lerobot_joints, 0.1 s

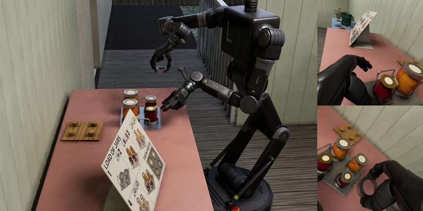R joints 74 37 -77 125 44 -104 91, 423 -119 238, 0 -1 -100, 97 -24 0, 49, tips 15 15 124, 23 78 125, 6 79 125, -10 43 56, -22 42 51. L joints 11 3 -48 101 -52 -82 128, 475 43 104, 76 -24 -61, -39 -91 -13, 77, tips 15 -1 124, 24 -93 126, 7 -93 125, -10 -40 66, -21 -39 60. Torso joints 392. Base. Camera 1198 1768 1026, -34 -83 -44, -93 37 1
{"right_j1.pos": 74.1, "right_j2.pos": 36.7, "right_j3.pos": -76.6, "right_j4.pos": 124.8, "right_j5.pos": 43.6, "right_j6.pos": -104.3, "right_j7.pos": 91.2, "right_grip.pos": 51, "right_thumb_x.pos": 14.7, "right_thumb_y.pos": 14.9, "right_thumb_z.pos": 124.3, "right_index_x.pos": 23.4, "right_index_y.pos": 78.4, "right_index_z.pos": 125.1, "right_middle_x.pos": 6.0, "right_middle_y.pos": 79.1, "right_middle_z.pos": 125.3, "right_ring_x.pos": -10.1, "right_ring_y.pos": 42.7, "right_ring_z.pos": 55.6, "right_little_x.pos": -22.1, "right_little_y.pos": 42.1, "right_little_z.pos": 50.6, "left_j1.pos": 11.0, "left_j2.pos": 2.8, "left_j3.pos": -48.0, "left_j4.pos": 101.0, "left_j5.pos": -51.7, "left_j6.pos": -82.1, "left_j7.pos": 127.6, "left_grip.pos": 80, "left_thumb_x.pos": 15.1, "left_thumb_y.pos": -0.7, "left_thumb_z.pos": 124.3, "left_index_x.pos": 23.6, "left_index_y.pos": -92.5, "left_index_z.pos": 125.7, "left_middle_x.pos": 6.7, "left_middle_y.pos": -93.0, "left_middle_z.pos": 125.0, "left_ring_x.pos": -9.8, "left_ring_y.pos": -40.1, "left_ring_z.pos": 65.7, "left_little_x.pos": -21.4, "left_little_y.pos": -39.3, "left_little_z.pos": 59.6, "t1.pos": 391.7, "forward.pos": 0.0, "left.pos": 0.0, "turn_left.pos": 0.0}

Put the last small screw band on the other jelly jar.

{"right_j1.pos": 73.8, "right_j2.pos": 36.1, "right_j3.pos": -77.4, "right_j4.pos": 123.6, "right_j5.pos": 43.3, "right_j6.pos": -96.8, "right_j7.pos": 83.1, "right_grip.pos": 36, "right_thumb_x.pos": 17.7, "right_thumb_y.pos": 50.9, "right_thumb_z.pos": 114.3, "right_index_x.pos": 21.7, "right_index_y.pos": 60.7, "right_index_z.pos": 121.4, "right_middle_x.pos": 7.0, "right_middle_y.pos": 61.1, "right_middle_z.pos": 121.3, "right_ring_x.pos": -10.6, "right_ring_y.pos": 42.2, "right_ring_z.pos": 56.1, "right_little_x.pos": -21.7, "right_little_y.pos": 42.1, "right_little_z.pos": 50.6, "left_j1.pos": 9.4, "left_j2.pos": 2.4, "left_j3.pos": -47.9, "left_j4.pos": 94.7, "left_j5.pos": -56.3, "left_j6.pos": -75.3, "left_j7.pos": 142.0, "left_grip.pos": 80, "left_thumb_x.pos": 14.9, "left_thumb_y.pos": -0.3, "left_thumb_z.pos": 124.3, "left_index_x.pos": 23.5, "left_index_y.pos": -92.4, "left_index_z.pos": 125.7, "left_middle_x.pos": 6.7, "left_middle_y.pos": -93.0, "left_middle_z.pos": 124.9, "left_ring_x.pos": -9.8, "left_ring_y.pos": -40.2, "left_ring_z.pos": 65.9, "left_little_x.pos": -21.1, "left_little_y.pos": -39.1, "left_little_z.pos": 59.7, "t1.pos": 391.6, "forward.pos": -0.1, "left.pos": -0.1, "turn_left.pos": 0.0}
